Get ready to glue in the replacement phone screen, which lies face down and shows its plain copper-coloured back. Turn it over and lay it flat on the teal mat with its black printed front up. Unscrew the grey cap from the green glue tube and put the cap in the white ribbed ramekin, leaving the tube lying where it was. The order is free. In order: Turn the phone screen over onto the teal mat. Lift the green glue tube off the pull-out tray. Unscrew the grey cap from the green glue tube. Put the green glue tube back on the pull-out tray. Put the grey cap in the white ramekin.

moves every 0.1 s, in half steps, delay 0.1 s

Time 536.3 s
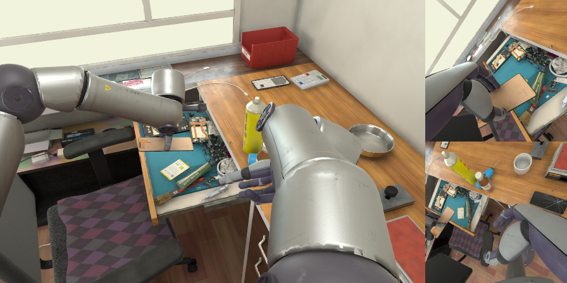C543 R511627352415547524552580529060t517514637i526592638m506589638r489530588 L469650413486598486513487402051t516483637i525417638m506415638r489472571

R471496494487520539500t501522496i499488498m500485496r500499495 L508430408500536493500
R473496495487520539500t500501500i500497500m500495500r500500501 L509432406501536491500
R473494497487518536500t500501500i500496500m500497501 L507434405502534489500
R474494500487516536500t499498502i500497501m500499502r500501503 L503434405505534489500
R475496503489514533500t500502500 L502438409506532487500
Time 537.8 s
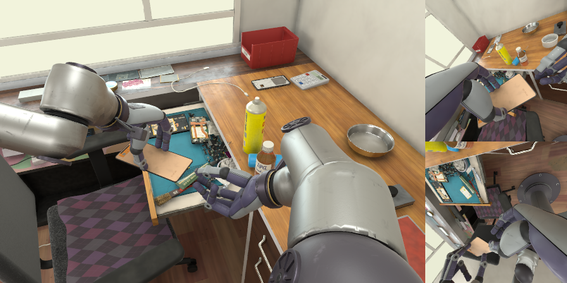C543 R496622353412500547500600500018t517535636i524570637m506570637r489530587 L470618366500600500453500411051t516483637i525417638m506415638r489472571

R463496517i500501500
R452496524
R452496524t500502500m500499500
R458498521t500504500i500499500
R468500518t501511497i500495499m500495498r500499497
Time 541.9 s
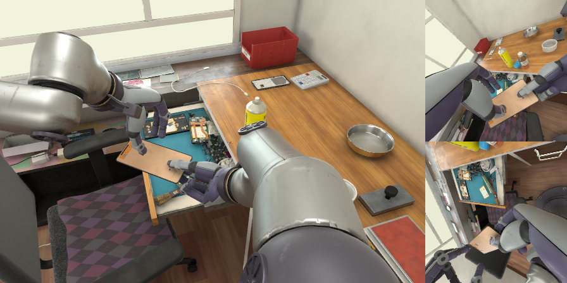C543 R482621360411499546516594531000t517545636i523559637m505558637r489527570 L470607366501600499453500411037t517476637i525422638m506422638r489469588

R501502498552500473500 L497500501499500494500t500498500i500504500m500504500
R500502500548500476500 L497500501496500495500t500497500
R500500500546500475500 L496500502498500496500t500498499i500503499m500503499r500500499
R500500500546500475500 L496500502498500496500t501490498i500506499m500506498r500501496
R500500500549500474500 L497500501498500496500t500498500i500501500m500502500r500501500
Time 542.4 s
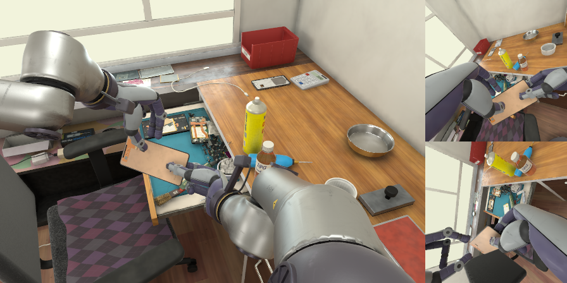C543 R481621360411500546538558572000t517545636i523559637m506558637r489527570 L470607367506600497453500412021t517468636i524430637m506430637r489469587

R500498500555500473500 L497498501499500494500t500492498i500503499m500504499r500501498
R500500500558500470500 L496498502497500493500t499504501i500497501m500497501r500499502
R502500501555500473500 L496500502496500495500r500499502
R503500499547500477500m500491496r500501500 L496500502496500495500
R501500498533500485500 L497500501498500496500
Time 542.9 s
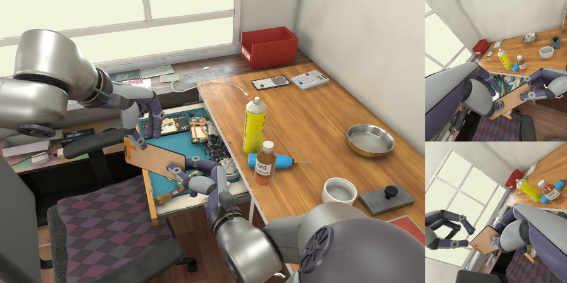C543 R482621360412501547547511588000t517545636i523559637m506558637r489527570 L469607367511599494453500412022t516468636i524429638m505429638r489469588

Lm500499500
hold
hold
hold
L505520503491498504500t500499500i500501500m500501500
L511538505482496506500t500497499i500503499r500500499
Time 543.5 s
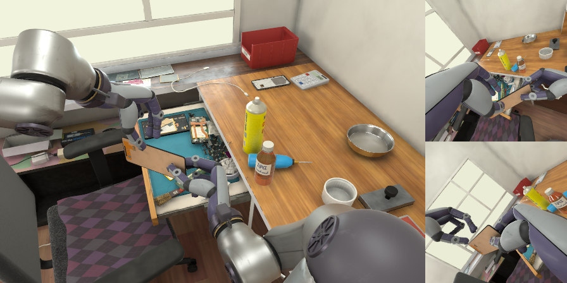C543 R482621360412500547547500588000t517545636i523559637m506558637r489528571 L469607367512599493454499411024t516469637i524429638m505428638r489469588

L511540502488496504500t501489497i499506498m500505498r500501496
L504534498496498502500t500498500i500502500m500501500r500500499
L501520498t501492498i500504499m500504498r500501498
Lt501487496i499507498m500507497r500501495
Lt500504501i500497500m500499501r500500502
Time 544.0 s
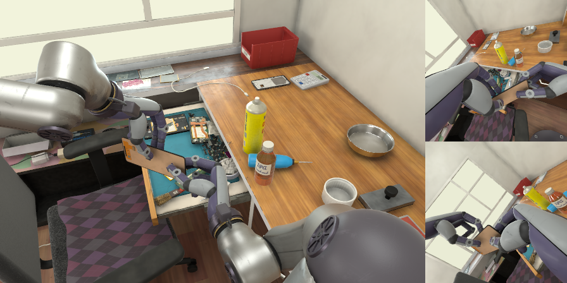C543 R482621360412500547547500588000t517545636i523559637m506558637r489528571 L470615367509598485456491411011t517461635i524434637m505432636r489470586

Li500498502m500498503
R500500500 Li500499502m500500503
hold
Li499506500m500506500
Li499505500m500506500
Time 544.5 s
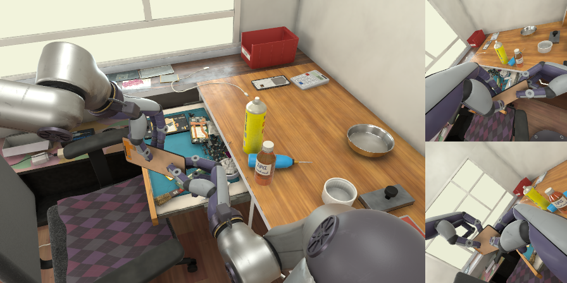C543 R482621360412500547547500588000t517545636i523559637m506558637r489528571 L470615367509599485456491411015t517466636i524435638m505434638r489470588

Li499506500m500506500
Li499506500m500506500
Lt500497500i500502499m500502499
Lt501487497i500505497m500505497r500500497
Lt500496501i500501500m500501500r500499500
